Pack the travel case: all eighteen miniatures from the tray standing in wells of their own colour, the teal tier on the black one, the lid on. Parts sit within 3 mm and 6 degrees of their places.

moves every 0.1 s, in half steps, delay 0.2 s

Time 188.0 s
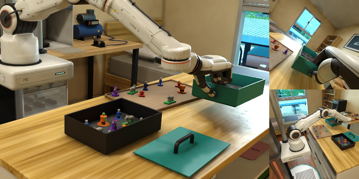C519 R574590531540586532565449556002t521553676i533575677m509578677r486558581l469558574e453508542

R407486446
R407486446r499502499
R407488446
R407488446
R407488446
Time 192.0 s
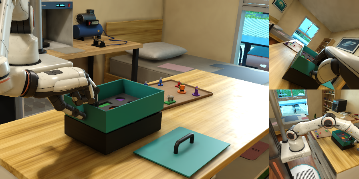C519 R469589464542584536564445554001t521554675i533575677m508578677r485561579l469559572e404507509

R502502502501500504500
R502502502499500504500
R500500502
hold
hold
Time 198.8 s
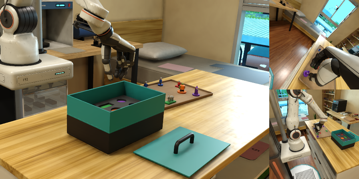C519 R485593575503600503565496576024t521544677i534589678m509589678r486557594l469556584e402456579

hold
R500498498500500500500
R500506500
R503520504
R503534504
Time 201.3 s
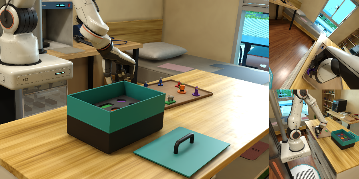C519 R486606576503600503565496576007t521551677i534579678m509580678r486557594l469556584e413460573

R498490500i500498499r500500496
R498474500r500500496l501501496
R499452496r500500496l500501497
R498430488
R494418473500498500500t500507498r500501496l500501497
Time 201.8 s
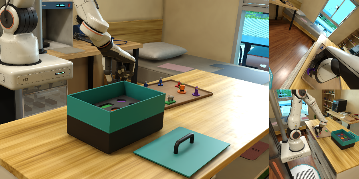C519 R486602576503600503565495576005t522553677i534580678m509579679r486557588l470557579e411459574

R491416453500494500500t500508498i499497499m500495497l500501497
R490426433500492502500r499501496l500501497
R487438415500492502500r499501497l500501497
R485454403500490502500r499501497
R486468399500490502500r500502498
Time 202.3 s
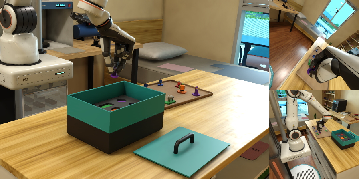C519 R484581564504600503562495579005t522554677i534580677m509579678r486558583l469559575e398455579

R490476394501490504500
R494478394499490504500
R498480393498490502500r499502499l500500499
R500480393498490500500
R502480392498490500500
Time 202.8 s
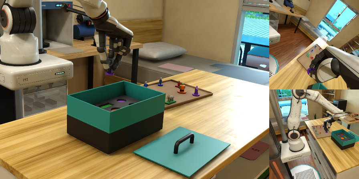C519 R481573536503600504554495584005t522554677i534580677m509579678r486560580l469559573e403458569

R504480394498490502500
R508480394498490502500
R510482395498490500500
R512482395498490500500
R514484395498492500500
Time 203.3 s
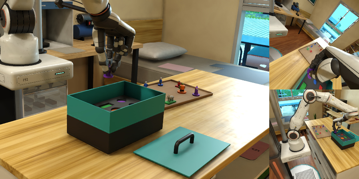C519 R482567507502600505546495589005t522554677i534580677m509579678r485561580l468559572e412466552

R517488398498492500500
R516494406498492500500
R515502415498494500500
R514514423498494500500
R514526431498494500500
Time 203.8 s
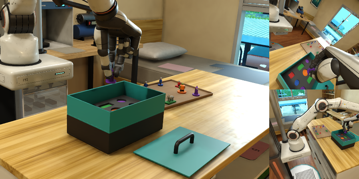C519 R486564480502600505538495592005t522554677i534580677m509579678r485561580l468559572e421483532

R509534454
R505536477
R501520494498498498500
R500506500
hold
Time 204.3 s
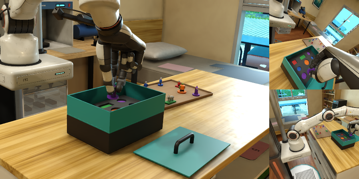C519 R488571467501600505536495593005t522554677i534580677m509579678r485561580l468559572e427503520

hold
hold
hold
R501500504
hold
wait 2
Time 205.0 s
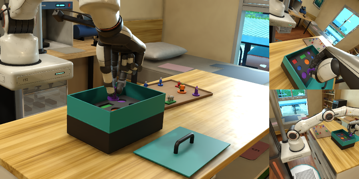C519 R488572467502600504535496594005t522554677i534580677m509579678r485561580l468559572e427504520

R498512502
R498528502498500498500
R498546502
R498550502
R498546502
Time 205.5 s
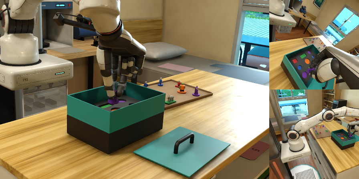C519 R488575467502600503535496594005t522554677i534580677m509579678r485561580l468559572e427503520

R498536502t499507498i500498500m499494498r500500499
R498524500
R498516500
R498512502
R498512502
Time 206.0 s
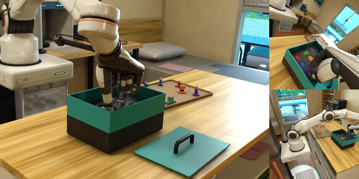C519 R488586467502600503535496594004t522554677i534580678m509579678r485561579l468559572e427505519

hold
hold
hold
hold
Rt499506498m500496498
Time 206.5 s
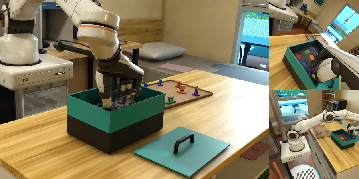C519 R488589467502600503535496594004t522553677i534579678m509578678r485561579l468559572e428506519

Rt500502500i500499500m500499500
Rt500499500i500501500m500501500
Rt500499500i500502500m500501500
Rt500498500i500503500m500502500
Rt500498500i500503500m500502500
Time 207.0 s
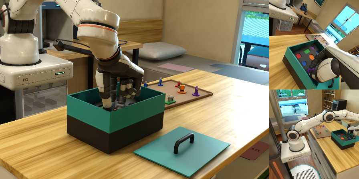C519 R488589467503600503535496594006t522552677i534580678m509580679r485561579l468559572e428506519

Rt500496500i500503500m500504500
Rt500498500r500499502l500499502
Ri500501500m500502499r501495505l502496504
Rr500497509l501499506
R498496502t499500500r500499505l501499504
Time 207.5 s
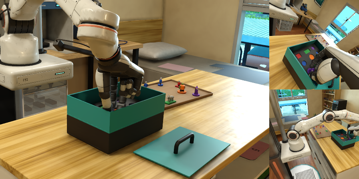C519 R488589467503600503535496594014t522549677i534584678m509584679r485560580l468559573e428506519

R498482502r500500503l501499508
R500462502r500500503
R501442508
R507434517500502500500r500500503l500500502
R518440538500504500500r500500503
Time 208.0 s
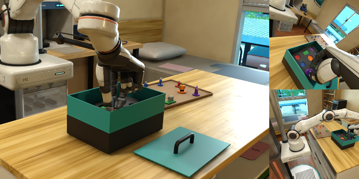C519 R489583467503600503535496594014t521549677i534584678m509584678r486557589l470555583e427505519

R530454562502506502500r500500503
R541474581502508502500r500500503
R547490592500510500500
R547502596500510500500
R547506596502510500500
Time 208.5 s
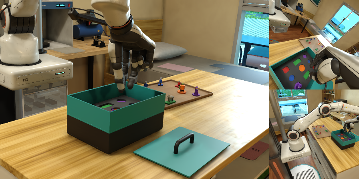C519 R497572482502600503540496592014t521549677i534584678m509584678r486557593l469555584e427492528

R547510594502510498500
R547512592500510498500
R547512592502510498500
R546512590502510498500
R547512592502510498500
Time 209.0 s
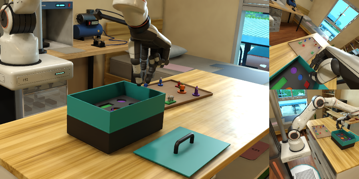C519 R511575508502600502549497587014t521549677i534584678m509584678r486557594l469555584e429480543

R547512594502510498500
R547510592502510498500
R547510592500510498500
R547514594500510498500
R547516594502510498500
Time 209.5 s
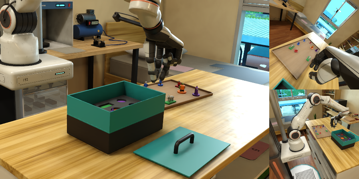C519 R525579532502600503557497582014t521549677i534584678m509584678r486557594l469555584e431474554

R548520590502510498500
R545528584502510498500
R537540571502508498500
R527548557501506496500
R515544532501504496500
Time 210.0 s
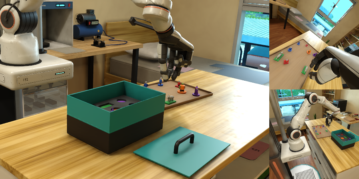C519 R538585557502600503564497576014t521549677i534584678m509584678r486557594l469555584e436474564

R506532513
R500516502
R498504500
hold
hold
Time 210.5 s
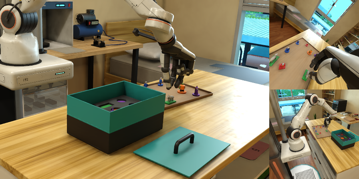C519 R542595563503600503566496575014t521549677i534584678m509584678r486557594l469555584e440477566

hold
hold
R496498499
R495498497
hold
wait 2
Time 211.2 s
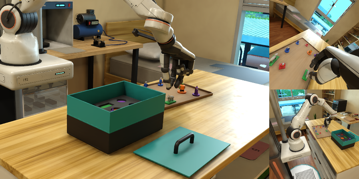C519 R542595563503600503566495575014t521549677i534584678m509584678r486557594l469555584e440477566

R498512498t500495499i499505500m500505500
R500530498t500490499i499510500m500511500
R500544498t500485500i500515500m500515500
R498544500t500485500i500514500m500514500
R496538501m500509500
R496526501
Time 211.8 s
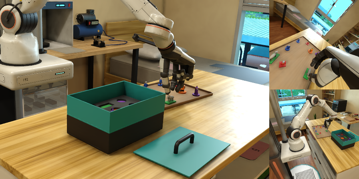C519 R542601563503600503566496575033t521540676i533594678m509594678r486557594l469555584e443479564

R498512498
Ri500501500
hold
hold
Rt500503500i500497500m500497500
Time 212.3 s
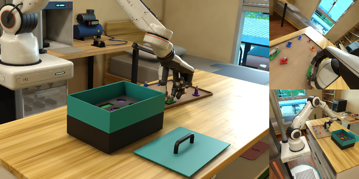C519 R542607563503600503566495575052t521530676i533603678m509603678r486557594l469555584e445482563

Rt500509500i500491500m500492500
Rt500512500i500488500m500488500
Rt500511500i500488500m500488500
Rt500509500i500495500m500495500
Rt501500500i500498499
Rt501503499i499496499r500500498l501500499
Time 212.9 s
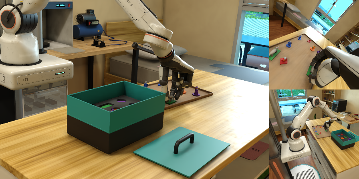C519 R542607563503600503566495575032t521538677i534593679m509590678r486557594l469555584e445482563

Rr500500496l501501497
R496496501t501506499i499494499m500498500r500500496l501501496
R496480501t501505499r500500496
R498460498r500501497l500501497
R495434493
R489416483r500501498
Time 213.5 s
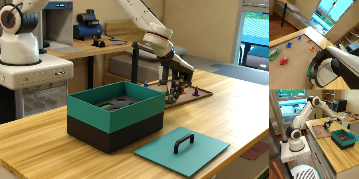C519 R542606563503600503566495575032t521538677i534593679m509590678r486557590l470556581e445481564

R480412465
R469416446
R459434429
R453452418
R446466411
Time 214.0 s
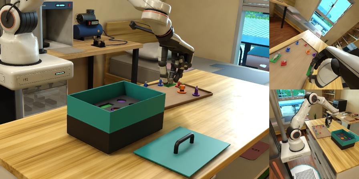C519 R538585555504600503566495575032t521538677i534593679m509589678r486558587l470557579e435473564

R440474410
R434478413
R431478418500498502500
R427478420
R421478421
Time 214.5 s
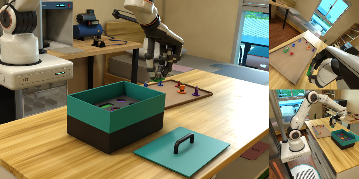C519 R523576532504600503566495575032t521538677i534593679m509589678r486558587l470557579e426470558

R420480427
R416480430
R413482433
R413488437
R418500442
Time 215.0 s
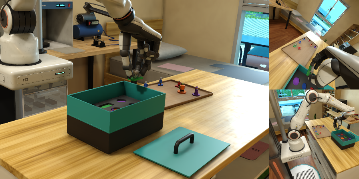C519 R502570512504600504566494575032t521538677i534593679m509589678r486558587l470557579e417468552

R430510452498498502500
R452520467
R473526484
R489518496
R496504501
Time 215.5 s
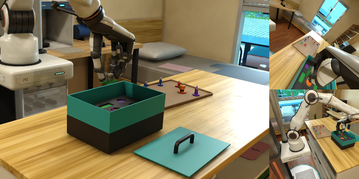C519 R482570498504600503565495576032t521538677i534593679m509589678r486558587l470557579e411468547

hold
hold
hold
hold
hold
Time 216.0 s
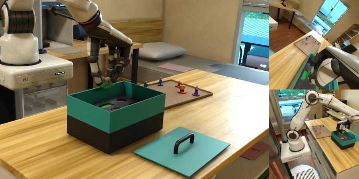C519 R481573497503600503565496576032t521538677i534593679m509589678r486558587l470557579e411468547

R499500504
hold
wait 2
R498502500499502496500
R496508499498502490500
R494518499496504484500
